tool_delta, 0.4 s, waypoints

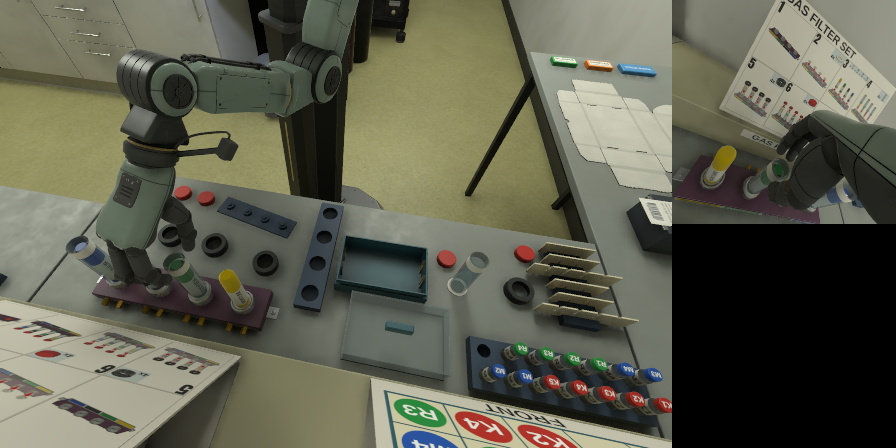R -258 446 241, -1 100 -3, -44 -3 -90, 45, tips 20 24 149, 31 88 150, 8 88 150, -13 49 78. Base. Camera 622, 1 82 57, 100 -2 0

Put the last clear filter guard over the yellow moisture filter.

R553472456500500500501t500500500i500500500m500500500r500499502 B500500500
